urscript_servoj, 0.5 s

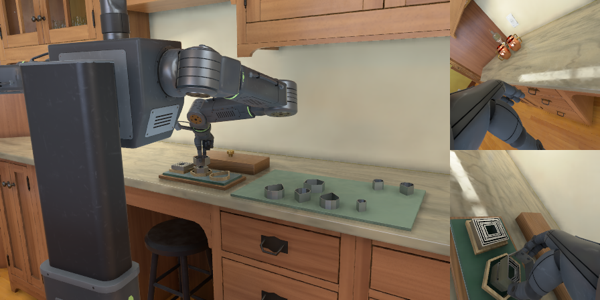R joints 74 24 -97 110 36 -69 75, 474 27 85, 0 0 -100, 93 38 0, 47, tips 12 10 104, 20 70 105, 5 70 105, -8 35 48, -18 34 43. L joints 90 130 -93 132 58 -64 55, 269 542 200, 0 0 -100, -71 -70 0, 81, tips 13 10 103, 18 -89 104, 3 -90 105, -11 -90 102, -24 -88 86. Torso joints 842. Base. Camera -660 -617 403, 88 42 -22, 43 -90 -3
servoj([1.2985, 0.4222, -1.7010, 1.9233, 0.6200, -1.2118, 1.3144]) # right
rq_move(105) # right
set_thumb([0.012, 0.010, 0.104]) # right
set_index([0.020, 0.070, 0.105]) # right
set_middle([0.005, 0.070, 0.105]) # right
set_ring([-0.008, 0.035, 0.048]) # right
set_little([-0.018, 0.034, 0.043]) # right
servoj([1.5760, 2.2633, -1.6278, 2.3088, 1.0182, -1.1148, 0.9594]) # left
rq_move(0) # left
set_thumb([0.013, 0.010, 0.103]) # left
set_index([0.018, -0.089, 0.104]) # left
set_middle([0.003, -0.090, 0.105]) # left
set_ring([-0.011, -0.090, 0.102]) # left
set_little([-0.024, -0.088, 0.086]) # left
set_torso([0.842])
set_base([0.000, 0.000, 0.0000])

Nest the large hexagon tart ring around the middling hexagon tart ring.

servoj([1.2858, 0.4076, -1.7040, 1.9116, 0.6038, -1.2108, 1.3220]) # right
rq_move(151) # right
set_thumb([0.015, 0.034, 0.099]) # right
set_index([0.019, 0.056, 0.103]) # right
set_middle([0.005, 0.057, 0.102]) # right
set_ring([-0.008, 0.035, 0.047]) # right
set_base([0.000, 0.000, 0.0001])
